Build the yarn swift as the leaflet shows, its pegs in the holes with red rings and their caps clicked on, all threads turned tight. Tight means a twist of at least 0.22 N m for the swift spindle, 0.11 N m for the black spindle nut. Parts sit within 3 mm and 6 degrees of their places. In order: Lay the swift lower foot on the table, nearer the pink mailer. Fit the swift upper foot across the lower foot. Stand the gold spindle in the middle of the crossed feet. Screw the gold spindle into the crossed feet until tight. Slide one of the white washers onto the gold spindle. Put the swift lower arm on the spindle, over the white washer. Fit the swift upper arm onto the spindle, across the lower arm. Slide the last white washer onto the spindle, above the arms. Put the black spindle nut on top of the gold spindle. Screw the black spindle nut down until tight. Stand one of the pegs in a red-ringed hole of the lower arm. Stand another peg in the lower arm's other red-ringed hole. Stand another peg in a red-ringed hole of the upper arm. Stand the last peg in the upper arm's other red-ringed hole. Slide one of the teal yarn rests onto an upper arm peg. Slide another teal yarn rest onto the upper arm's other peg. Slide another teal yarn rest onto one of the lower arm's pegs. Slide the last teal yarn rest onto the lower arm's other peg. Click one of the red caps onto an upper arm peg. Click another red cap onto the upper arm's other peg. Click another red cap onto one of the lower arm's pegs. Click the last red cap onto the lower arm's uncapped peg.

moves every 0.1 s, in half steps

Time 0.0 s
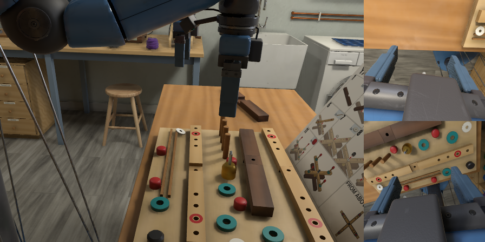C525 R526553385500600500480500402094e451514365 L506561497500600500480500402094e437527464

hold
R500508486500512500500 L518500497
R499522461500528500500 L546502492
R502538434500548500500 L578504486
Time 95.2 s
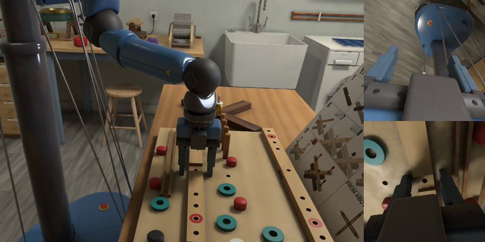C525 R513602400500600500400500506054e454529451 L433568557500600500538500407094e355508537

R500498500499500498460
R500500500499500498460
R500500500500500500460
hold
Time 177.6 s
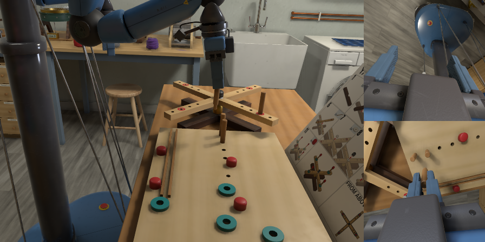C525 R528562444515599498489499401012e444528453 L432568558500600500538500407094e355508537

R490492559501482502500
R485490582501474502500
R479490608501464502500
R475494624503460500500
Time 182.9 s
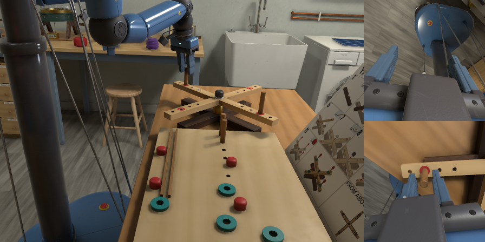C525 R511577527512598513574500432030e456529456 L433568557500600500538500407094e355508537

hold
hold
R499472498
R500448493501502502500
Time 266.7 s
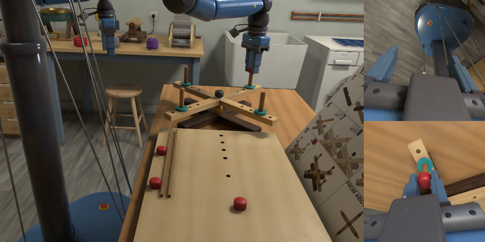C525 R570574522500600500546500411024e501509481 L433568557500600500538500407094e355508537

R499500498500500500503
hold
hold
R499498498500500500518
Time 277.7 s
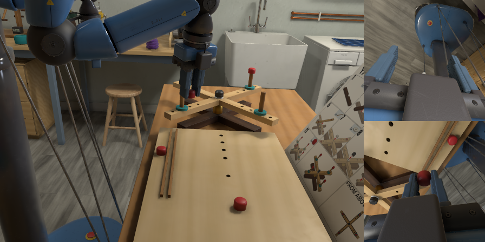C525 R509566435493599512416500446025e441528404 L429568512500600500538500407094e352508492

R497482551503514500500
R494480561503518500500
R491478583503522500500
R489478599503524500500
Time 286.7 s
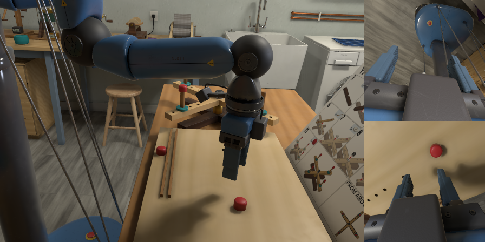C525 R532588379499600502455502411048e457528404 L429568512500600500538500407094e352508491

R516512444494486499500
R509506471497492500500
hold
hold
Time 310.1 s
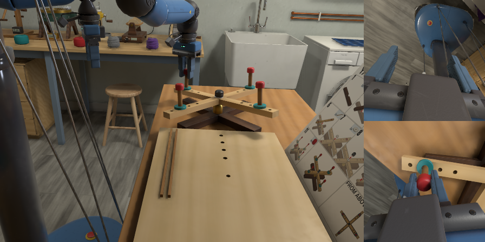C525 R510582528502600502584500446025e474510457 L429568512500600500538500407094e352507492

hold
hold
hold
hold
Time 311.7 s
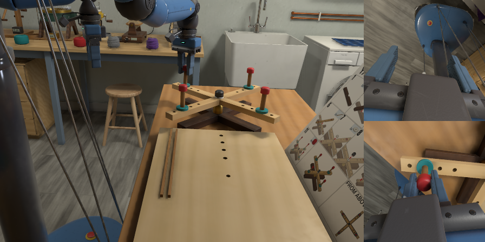C525 R509578526500600501585501447025e473511455 L429568512500600500538500407094e352508492

R503496498
R503500498
hold
hold
R504500499499502498500
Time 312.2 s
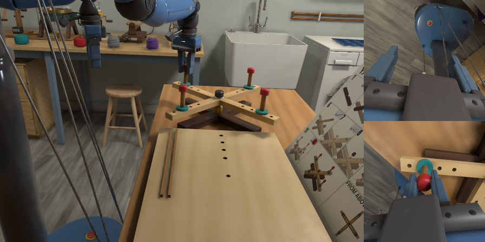C525 R509578526500600501585501447025e473512454 L429568512500600500538500407094e352508492

R507500503499504498500
R506500501499504498500
hold
R503500498
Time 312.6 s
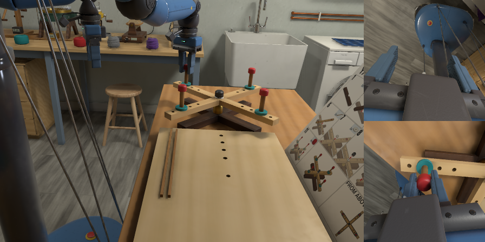C525 R510577527500600501584501445025e474511455 L429568512500600500538500407094e352508492

hold
hold
R500500497497500500510
hold
hold
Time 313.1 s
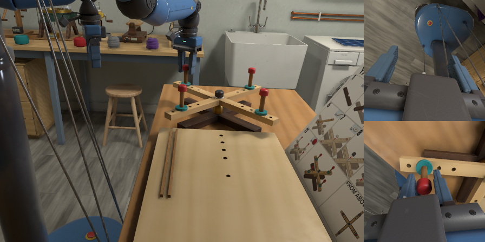C525 R510577526500600500584500445035e474511455 L429568512500600500538500407094e352508492

hold
R500500500500500500507
hold
hold
hold
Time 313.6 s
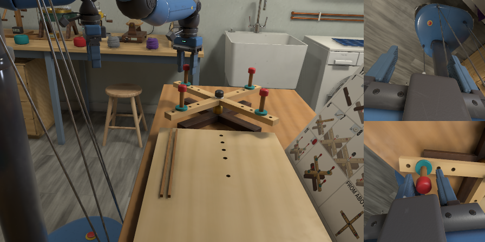C525 R510578526500600500584500445042e474511455 L429568512500600500538500407094e352508492

R500474500
R499450498
R492444486
R483444470500500500540
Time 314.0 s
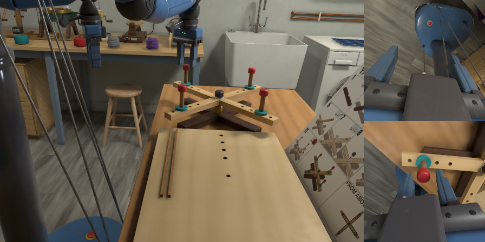C525 R510569525500600500584500445042e473512454 L429568512500600500538500407094e352508491

R474440450500500500540
R466442436500500500540
R469456443500500500540
R478470459498500501540
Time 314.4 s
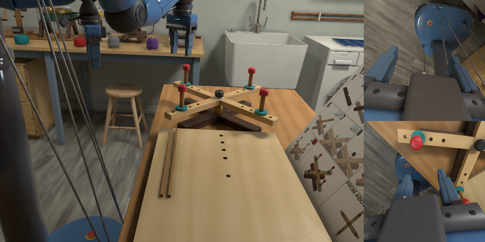C525 R504557513501600501584500445055e468519444 L429568512500600500538500407094e352508491

R490486480497500500539
R498496497
hold
R500500500
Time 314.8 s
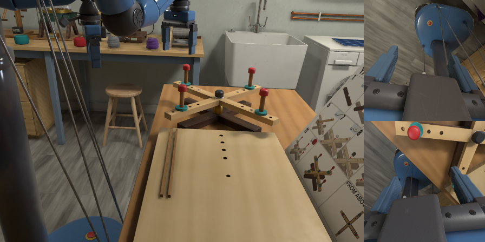C525 R502555511501600500584499445094e467520442 L429568512500600500538500407094e352508492

hold
hold
hold
hold
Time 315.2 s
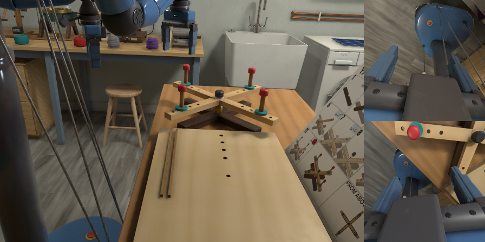C525 R502555511501600500584499445094e467520442 L429568512500600500538500407094e352508492

hold
hold
hold
hold
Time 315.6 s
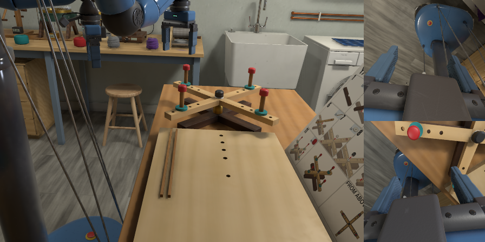C525 R502555511501600500584499445094e467520442 L429568512500600500538500407094e352508492

hold
hold
hold
hold
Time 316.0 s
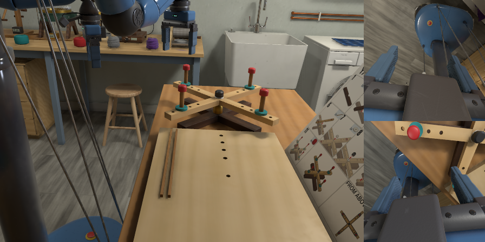C525 R502555511501600500584499445094e467520442 L429568512500600500538500407094e352508492

hold
hold
hold
hold
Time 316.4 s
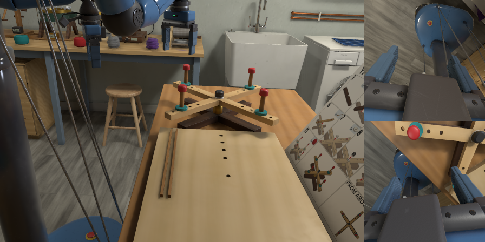C525 R502555511501600500584499445094e467520442 L429568512500600500538500407094e352508492

done
